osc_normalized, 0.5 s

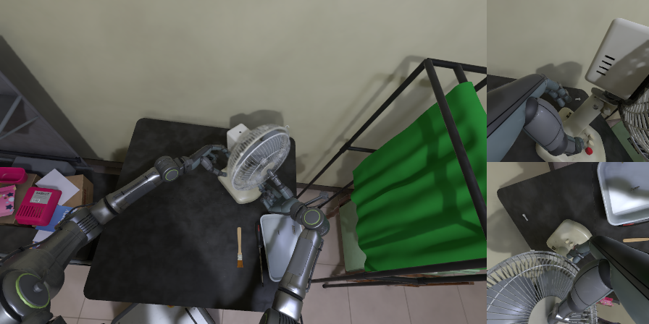R 743 234 224, 3 100 4, 0 4 -100, 113, tips 17 -10 148, 28 121 149, 7 121 150, -12 48 79, -25 46 71. L 699 408 133, 56 -70 -45, -78 -63 1, 76, tips 18 -9 148, 28 -102 149, 7 -103 149, -12 -48 79, -25 -47 71. Camera 347 78 1097, 38 27 -88, 75 -65 12

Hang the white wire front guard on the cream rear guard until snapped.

[0.000, 0.000, 0.000, 0.000, 0.000, 0.000, -0.98, 0.000, 0.000, 0.000, 0.000, 0.000, 0.000, 0.000, 0.000, 0.000, 0.000, 0.000, 0.000, 0.000, 0.000, 0.000, 0.209, -0.222, -0.096, 0.026, 0.008, -0.047, -0.33, 0.000, 0.000, 0.000, 0.000, 0.000, 0.000, 0.000, 0.000, 0.000, 0.000, 0.000, 0.000, 0.000, 0.000, 0.000]
